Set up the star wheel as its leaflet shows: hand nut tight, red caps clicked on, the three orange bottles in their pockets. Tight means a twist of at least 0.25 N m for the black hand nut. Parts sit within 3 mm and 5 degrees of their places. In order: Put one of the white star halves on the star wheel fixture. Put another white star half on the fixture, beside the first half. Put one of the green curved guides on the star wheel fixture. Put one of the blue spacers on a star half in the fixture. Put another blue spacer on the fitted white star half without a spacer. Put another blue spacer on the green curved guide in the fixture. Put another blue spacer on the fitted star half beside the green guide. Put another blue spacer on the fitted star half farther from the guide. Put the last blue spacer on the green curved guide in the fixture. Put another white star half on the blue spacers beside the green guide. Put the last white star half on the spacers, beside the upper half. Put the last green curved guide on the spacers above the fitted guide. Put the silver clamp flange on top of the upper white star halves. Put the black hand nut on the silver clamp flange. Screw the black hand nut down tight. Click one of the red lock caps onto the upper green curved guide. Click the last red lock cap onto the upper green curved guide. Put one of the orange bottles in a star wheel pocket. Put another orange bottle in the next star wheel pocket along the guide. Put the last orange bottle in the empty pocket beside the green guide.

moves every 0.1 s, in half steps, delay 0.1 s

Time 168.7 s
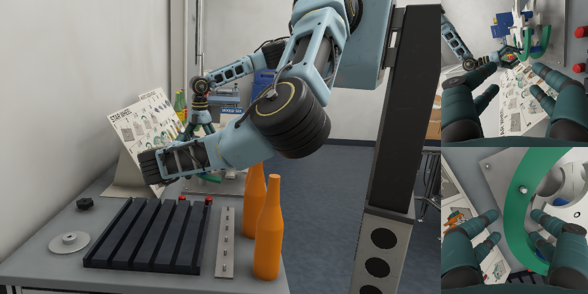C517 R482587532503600502592498462043t519470630i519530631m481530631r481470631e550502544 L477573448522522595481596482046t519531631i519469631m481469631r481531631e523526358

R588440572e576448597 L413534454463492535500
R602446583 L413534454463492535500
R606450587 L413534454462492533500
R608452587 L411536455462492533500
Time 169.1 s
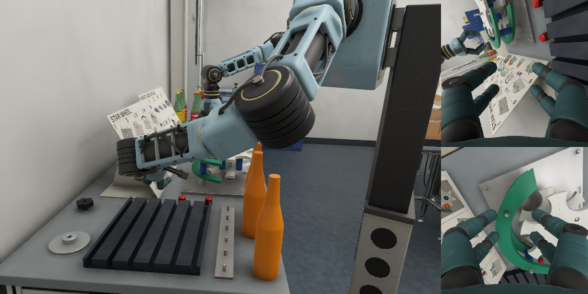C517 R494577543502600502592499462045t519469631i519531631m481531631r481469631e562494560 L463580440512544589464586463046t519531631i519469631m481469631r481531631e517523359

R608452587 L411536455460490532500
R608452587 L411536455460490532500
R608452587 L413536454460490532500e465486516
R607452585 L411536455460492534500e465490520
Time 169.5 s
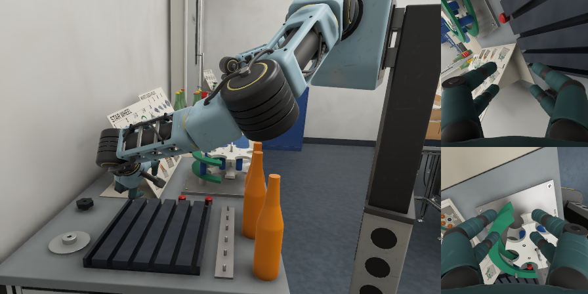C517 R510569557502600502592499462045t519469631i519531631m481531631r481469631e580488571 L447586433499563578453568444046t519531631i519469631m481469631r481531631e512521360

R601456581 L411536455460492532500
R583464565 L411538455460492532500
R561474547 L414538456459492530500
R535484528 L412538457459490530500
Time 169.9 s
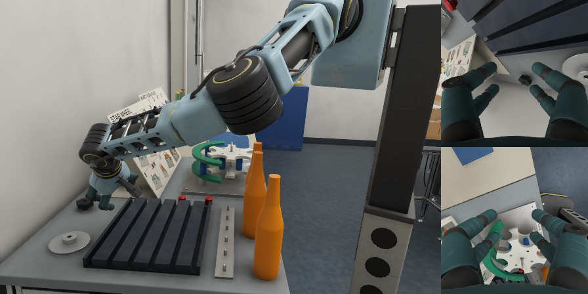C517 R526562570502600502592498462045t519469631i519531631m481531631r481469631e598484576 L432593425484577562445545430046t519531631i519469631m481469631r481531631e507520364

L412538457458490528500
L415538458460490527500
R504500500 L420536460462492527500
L435530468469494523500
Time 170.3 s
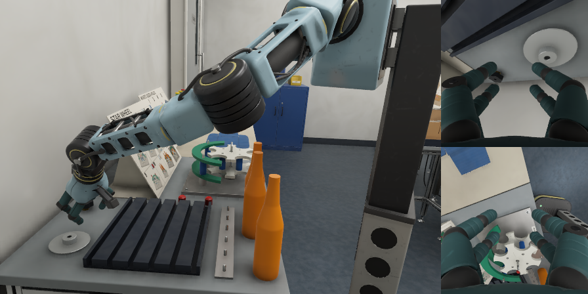C517 R530560573503600502592498462045t519469631i519531631m481531631r481469631e602484577 L417599417469585543443520420046t519531631i519469631m481469631r481531631e501522372

L455522479477496517500
L477512489485496511500
hold
L499502498
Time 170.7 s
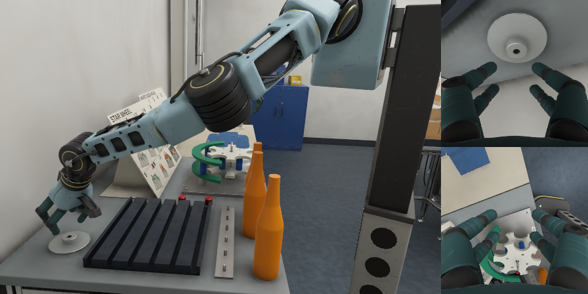C517 R530560573503600502592497462045t519469631i519531631m481531631r481469631e603484577 L408604412459587529444502417046t519531631i519469631m481469631r481531631e498523379

hold
hold
hold
L504506500
